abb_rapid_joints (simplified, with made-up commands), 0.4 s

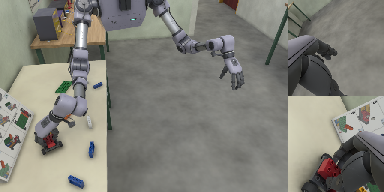R joints 39 18 50 -26 -86 61, 557 -554 58, -24 -7 -97, 25 -97 1, 25, tips 15 27 124, 22 68 125, 5 67 125, -12 43 56, -28 40 51. L joints 26 26 93 25 -82 1, 592 425 134, 0 0 -100, -100 0 0, 96, tips 15 12 123, 26 -105 124, 5 -106 125, -16 -106 122, -40 -102 103. Torso joints 387. Base. Camera 1337 -413 846, -72 31 -62, 40 92 0
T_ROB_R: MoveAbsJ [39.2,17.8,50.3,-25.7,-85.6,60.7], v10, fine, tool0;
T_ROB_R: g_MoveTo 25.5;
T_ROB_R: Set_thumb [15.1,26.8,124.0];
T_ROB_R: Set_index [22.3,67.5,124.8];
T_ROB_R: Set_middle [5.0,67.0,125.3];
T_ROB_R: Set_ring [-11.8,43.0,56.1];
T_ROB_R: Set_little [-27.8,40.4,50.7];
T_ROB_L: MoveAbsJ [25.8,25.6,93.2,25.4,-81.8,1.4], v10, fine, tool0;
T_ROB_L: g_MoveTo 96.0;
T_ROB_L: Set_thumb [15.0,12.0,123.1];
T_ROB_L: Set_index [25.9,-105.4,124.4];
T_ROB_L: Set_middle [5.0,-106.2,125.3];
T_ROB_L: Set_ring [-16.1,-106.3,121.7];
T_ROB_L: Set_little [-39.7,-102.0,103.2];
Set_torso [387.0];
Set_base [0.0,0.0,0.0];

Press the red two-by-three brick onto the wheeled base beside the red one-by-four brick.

T_ROB_R: MoveAbsJ [39.1,17.8,49.9,-25.8,-85.2,60.9], v10, fine, tool0;
T_ROB_R: g_MoveTo 10.9;
T_ROB_R: Set_thumb [19.2,57.2,113.2];
T_ROB_R: Set_index [21.3,52.8,120.1];
T_ROB_R: Set_middle [5.0,51.6,119.2];
T_ROB_R: Set_ring [-11.7,43.1,56.1];
T_ROB_R: Set_little [-27.6,40.5,50.7];
